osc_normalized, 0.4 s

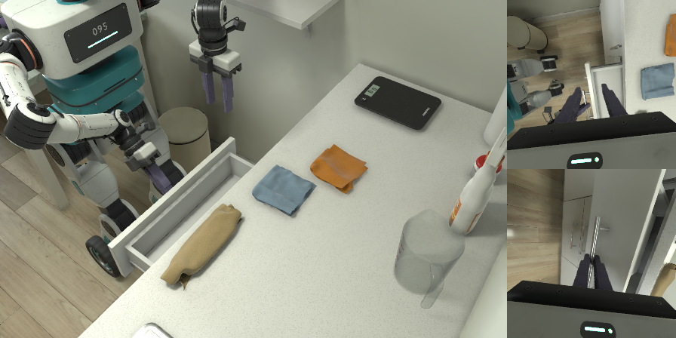R 454 -103 800, 67 3 -74, 74 3 67, 12. L 501 80 1049, 0 0 -100, 100 4 0, 50. Base. Camera 1202 -589 1837, -45 51 -74, 77 64 -3

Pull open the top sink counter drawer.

[-0.069, -0.002, 0.000, -0.002, 0.051, 0.000, 1.00, 0.000, 0.000, 0.000, 0.000, 0.000, 0.000, 0.22, 0.000, 0.000, 0.000]
